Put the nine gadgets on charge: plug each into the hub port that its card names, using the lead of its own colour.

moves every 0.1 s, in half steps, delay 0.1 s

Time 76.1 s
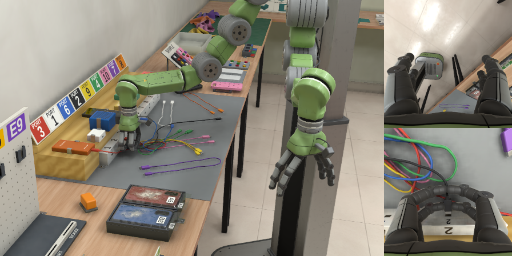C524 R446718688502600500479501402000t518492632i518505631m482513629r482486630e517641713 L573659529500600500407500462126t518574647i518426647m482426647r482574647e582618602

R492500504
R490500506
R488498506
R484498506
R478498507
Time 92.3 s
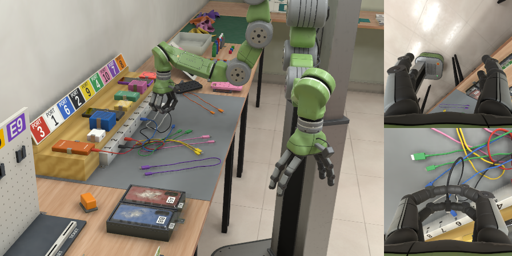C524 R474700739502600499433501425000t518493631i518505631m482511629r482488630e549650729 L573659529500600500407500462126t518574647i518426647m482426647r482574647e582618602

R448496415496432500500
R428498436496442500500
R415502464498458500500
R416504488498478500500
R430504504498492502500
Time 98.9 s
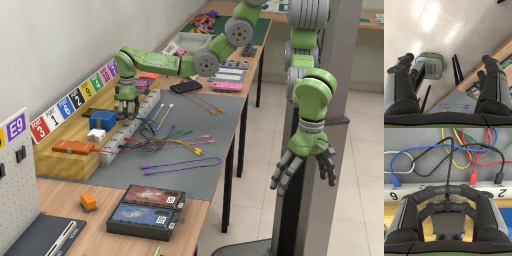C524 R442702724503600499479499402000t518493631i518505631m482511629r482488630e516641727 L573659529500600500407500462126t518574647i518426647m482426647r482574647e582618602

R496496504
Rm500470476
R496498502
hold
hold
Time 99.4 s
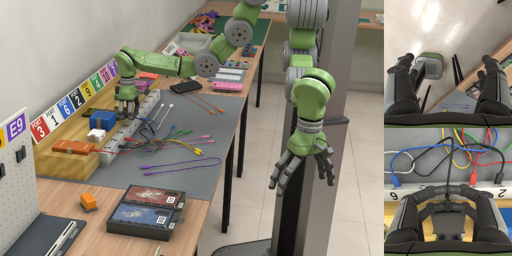C524 R442701724503600499479500402000t518493631i518505631m482511630r482488630e517642726 L573659529500600500407500462126t518574647i518426647m482426647r482574647e582618602

R496498504r500530475
Rt500514488i500478481m500478484r500524483
Rt500500496i500497494m500494495r500508494
Rt500489500i500512500m500506501r500495500
Rt500488500i500515500m500509501r500493500
Rt500488501i500515501m500509501r500492501
Rt500495501i500507501m500506501
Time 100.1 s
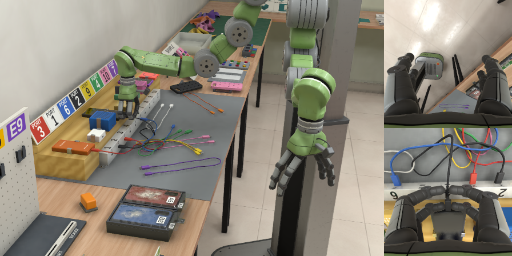C524 R441701725502600499479500402016t518483630i518515630m482517630r482483630e516641727 L573659529500600500407500462126t518574647i518426647m482426647r482574647e582618602

Rt500499500m500501500r500498500
R504496500t501500500i500501500m500501500r500499500
R510484500t500499500i500501500r500499500
R518472498t500499500
R536466495
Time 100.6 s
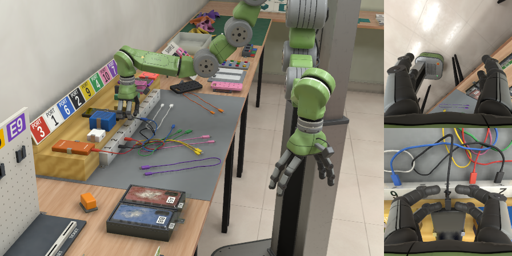C524 R441700724503600499479499402025t519479631i518520630m482520630r482480630e517642727 L573659529500600500407500462126t518574647i518426647m482426647r482574647e582618602

R556466493500502500500
R580472492500504500500
R598476498500510500500
R601484526500520498500
R589490558500532498500
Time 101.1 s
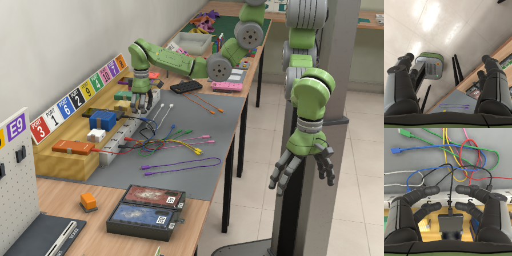C524 R457692723501600499476499403025t518479631i518521630m482521630r482479631e532646726 L573659529500600500407500462126t518574647i518426647m482426647r482574647e582618602

R568496586500542498500
R552500603500548498500
R541502611502552500500
R535502611502554500500
R531500613502558498500
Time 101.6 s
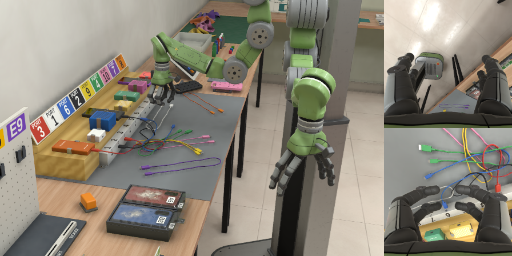C524 R474691743501600498443499418026t518479631i518521630m482521630r482479631e547649730 L573659529500600500407500462126t518574647i518426647m482426647r482574647e582618602

R529500615502560498500
R525502615502562500500
R521506616504562500500
R517510616504560500500
R513516616502558500500
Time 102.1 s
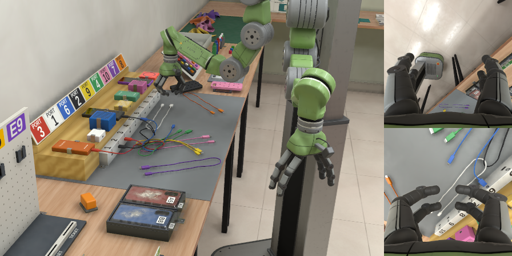C524 R481691772500600499409499459026t518479631i518521630m482521630r482479631e545649735 L573659529500600500407500462126t518574647i518426647m482426647r482574647e582618602

R503524614502554500500
R495534608502550500500
R492548594502544500500
R492560578502536500500
R493564554504526500500
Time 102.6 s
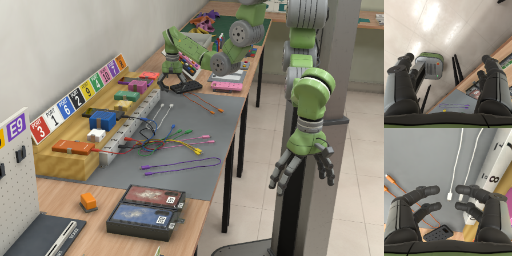C524 R481699800500600499400500504026t518479631i518521630m482521630r482479631e536647748 L573659529500600500407500462126t518574647i518426647m482426647r482574647e582618602

R497560530504518500500
R500548512502510502500
R500532504
R502516502
hold
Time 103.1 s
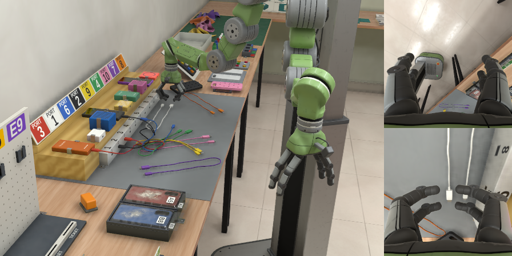C524 R480713808500600499402500519026t518479631i518521630m482521630r482479631e533646753 L572659529500600500407500462126t518574647i518426647m482426647r482574647e582618602

hold
hold
R500514502
R500528502
R500534502
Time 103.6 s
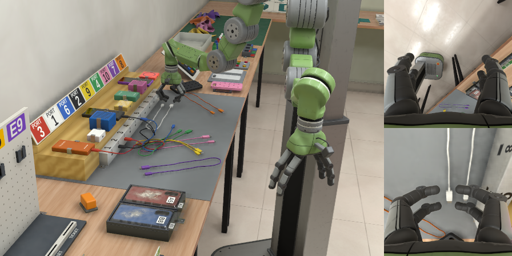C524 R480715808500600500402500518026t518479631i518521630m482521630r482479631e533646753 L573659529500600500407500462126t518574647i518426647m482426647r482574647e582618602

R502532500
R502528500
R502520500
R502512500
R502508500
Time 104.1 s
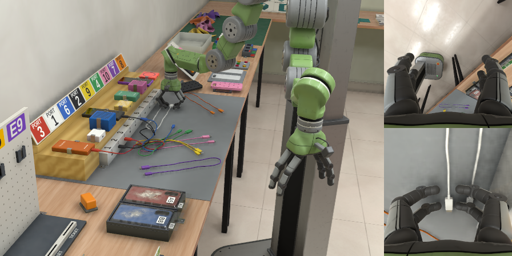C524 R480722808500600500402500518026t518479631i518521630m482521630r482479631e532646754 L573659529500600500407500462126t518574647i518426647m482426647r482574647e582618602

hold
Rm500501501
hold
Rt500503500i500497500m500498501r500503500
Rt500505500i500495500m500496501r500505500
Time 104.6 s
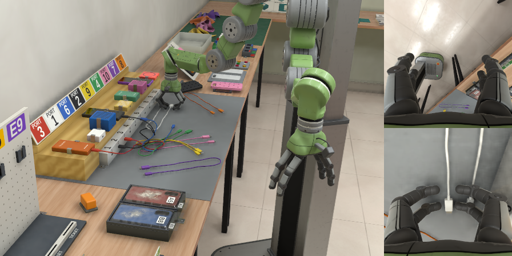C524 R480723808500600500402499518026t518479631i518521630m482520630r482479631e532646754 L573659529500600500407500462126t518574647i518426647m482426647r482574647e582619602

Rt500505500
Rt500504500i500495500m500496500r500505500
Rt500503500i500495500m500495500r500505500
Ri500495500m500495500r500505500
Rt500503500i500495500m500495500r500505500
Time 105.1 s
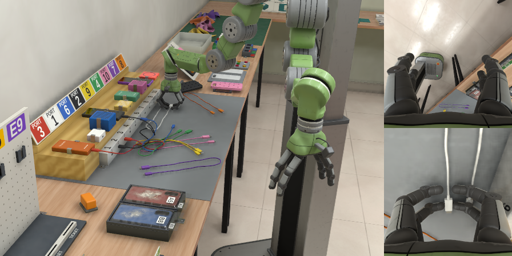C524 R479723808499600501402499518012t518485631i518514630m482516631r482486631e532646754 L573659529500600500407500462126t518574647i518426647m482426647r482574647e582619602

Rt500503500i500495500m500500499r500500499
Rt500504500i500495500m500500499r500499499
Rt500504500i500495500
Rt500504500i500495500m500500501
Rt500504500i500495500m500500501
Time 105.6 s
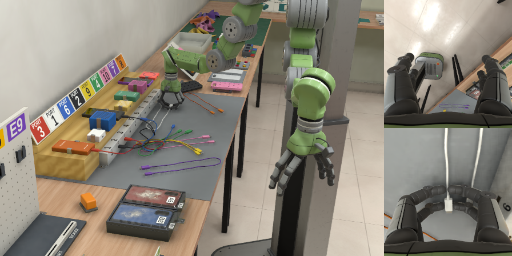C524 R479723808499600501402499518000t518490631i518507631m482516630r482486630e533646754 L573659529500600500407500462126t518574647i518426647m482426647r482574647e582619602

Rt500504500i500495500
Rt500504499i500494499
Rt500500499i500498499
Rt500509493i500486490m500487493r500513493
Rt500517486i500475479m500475484r500524484
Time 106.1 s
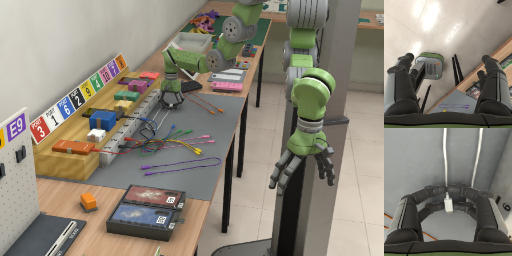C524 R479723808499600501402499518000t518491632i518505632m482517631r482486630e532646754 L573659529500600500407500462126t518574647i518426647m482426647r482574647e582619602

Rt500522481i500469470m500469476r500530477
Rm500470477r500529477
R504496500m500471478
R504486500
R502474500t500522481
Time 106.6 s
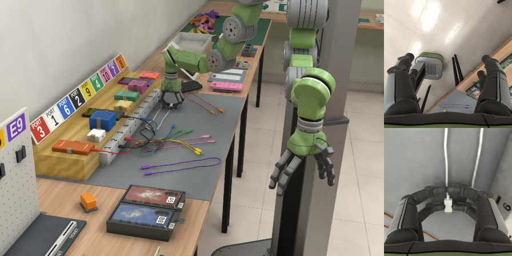C524 R480722808500600500402500518000t518492631i518505631m482514629r482487629e533646754 L573659529500600500407500462126t518574647i518426647m482426647r482574647e582619602

R502466500
R502466500r500530477
R502472500
R502484500
R502494500
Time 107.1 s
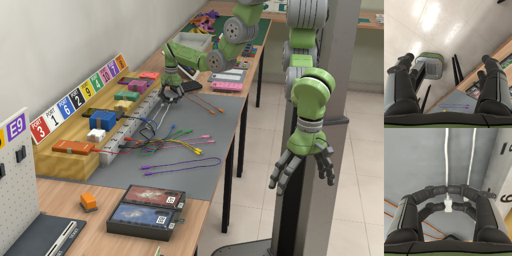C524 R480715808500600500402500518000t518492631i518505631m482514629r482487630e533646753 L573659529500600500407500462126t518574647i518426647m482426647r482574647e582618602

hold
hold
R502484498500498500500
R504466492500494500500
R507452476500490500500
R513448458500488500500
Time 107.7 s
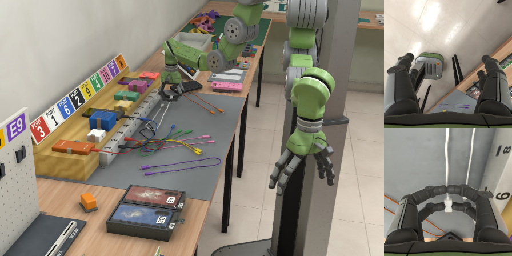C524 R480711807500600500401500516000t518492631i518505631m482514629r482487630e535647751 L572659529500600500407500462126t518574647i518426647m482426647r482574647e582618602

R518444434500482500500
R522444411498478500500
R524452395498474498500
R523460389498470498500
R521470387498466498500
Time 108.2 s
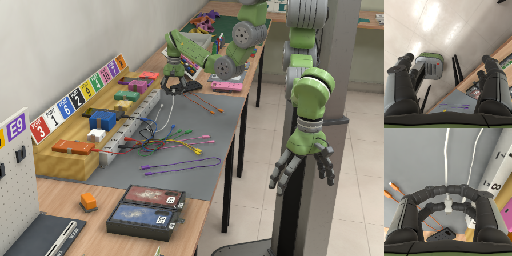C524 R484698789500600501400500500000t518492631i518505631m482514629r482487630e542650740 L573659529500600500407500462126t518574647i518426647m482426647r482574647e582619602

R515478386496466498500
R511484384496464498500
R507490382496462498500
R505494382496460498500
R501498382496460498500
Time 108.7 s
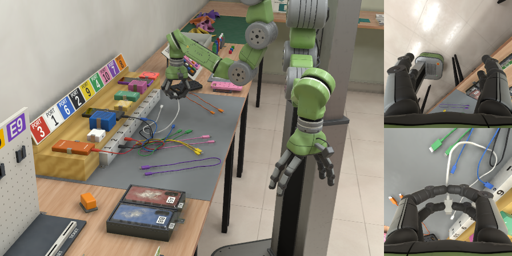C524 R487692759501600500405500469000t518492631i518505631m482514629r482487630e554650729 L573659529500600500407500462126t518574647i518426647m482426647r482574647e582619602

R499500380496460498500
R497504382496460496500
R497506382496458496500
R495506382496458498500
R493508380496460498500
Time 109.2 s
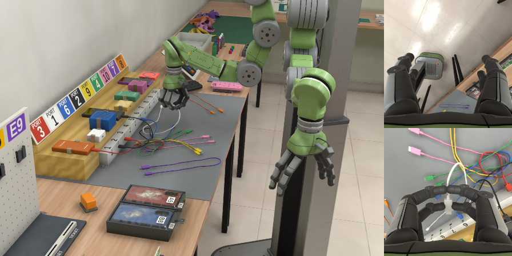C524 R487692729503600499422502438000t518492632i518505631m482514629r482487630e558650727 L573659529500600500407500462126t518574647i518426647m482426647r482574647e582619602

R491510382496462498500
R487514382496462496500
R483516384496462496500
R477520387496464498500
R471526389496468498500
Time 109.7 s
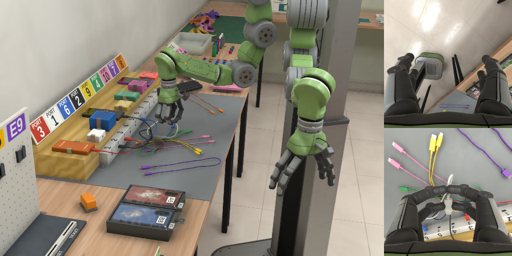C524 R483695698506600500448503415000t518492632i518505631m482514629r482487630e550651724 L573659529500600500407500462126t518574647i518426647m482426647r482574647e582619602

R462536395496470498500
R448544407498472500500
R432552430498474500500
R417556450496478500500
R407554472496486500500
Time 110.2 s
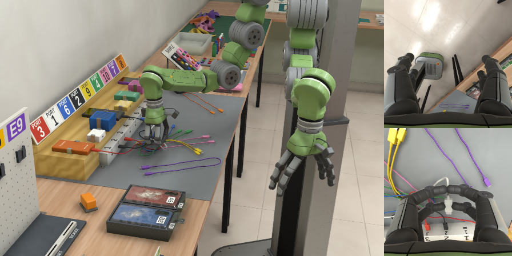C524 R471705673509600501472504404000t518492632i518505631m482514629r482487630e532648712 L573659529500600500407500462126t518574647i518426647m482426647r482574647e582619602

R408544488498492502500
R418532500
R432524506
R450516507
R466508507
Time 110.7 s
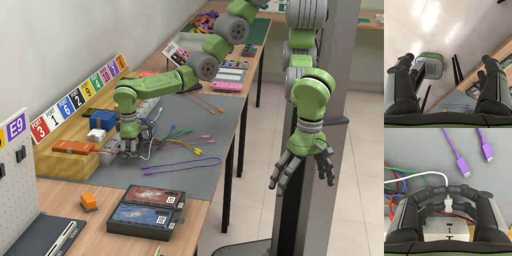C524 R450716670509600501479503402000t518492632i518505631m482514629r482487630e511636703 L572659529500600500407500462126t518574647i518426647m482426647r482574647e582619602

R484502506
R496500504
hold
hold
hold
hold
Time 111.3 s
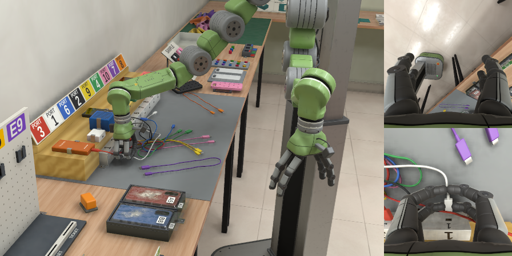C524 R445718670508600501479503402000t518492632i518505631m482514629r482487630e506632702 L573659529500600500407500462126t518574647i518426647m482426647r482574647e582618602

hold
R502496504
hold
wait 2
R494498504498500500500
R486498504e480476496
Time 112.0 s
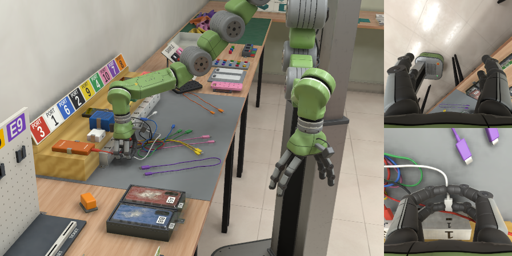C524 R445718671508600501479503402000t518492632i518505631m482514629r482487630e507633702 L573659529500600500407500462126t518574647i518426647m482426647r482574647e582618602

R484498506
R490498504
R492498504
R492498504
R490498506
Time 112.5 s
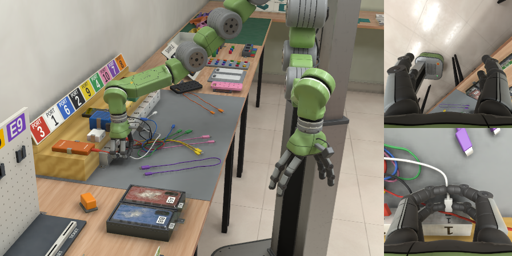C524 R441717671508600500479502402000t518492632i518505631m482514629r482487630e502627701 L573659529500600500407500462126t518574647i518426647m482426647r482574647e582618602

R488498506
R486498506
R480498506
R478498507e454436487
R482494506e454428485
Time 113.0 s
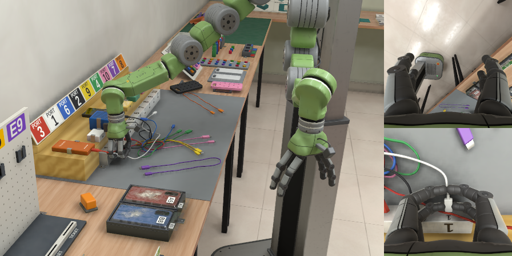C524 R439718672509600500479502402000t518492632i518505631m482514629r482487630e495619699 L573659529500600500407500462126t518574647i518426647m482426647r482574647e582618602

R484494508498500502500m500471478e468448491
R484494506e488480500
R488496504e516528510
R494496504e536558515
R496494504e530546511
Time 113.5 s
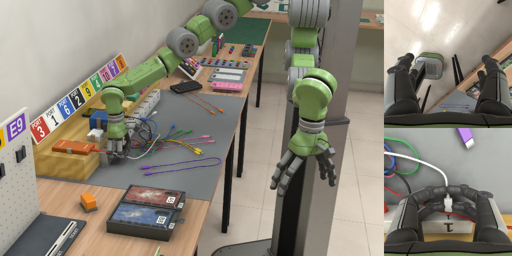C524 R439718672508600500478502402000t518492632i518505631m482514629r482487630e493615699 L573659529500600500407500462126t518574647i518426647m482426647r482574647e582618603

Re510514504
hold
hold
Ri500469471
Rt501515487i500478481m500478485r500523485
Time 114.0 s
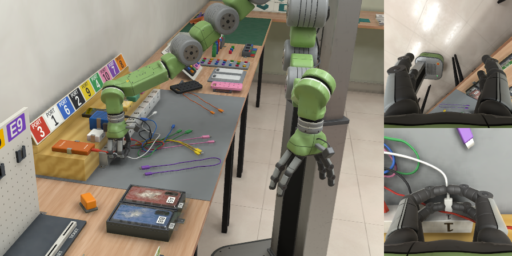C524 R439718672508600500479501402000t518492632i518505631m482514630r482487630e497622700 L573659529500600500407500462126t518574647i518426647m482426647r482574647e582618603

Rt501500495i500498494m500493496r500507496
Rt500488499i500514499m500505501r500494501
Rt500486499i500517500m500508501r500491501
Ri500518501m500509501r500490501
Rt500495501i500508501m500508501r500492501
Rr500493501
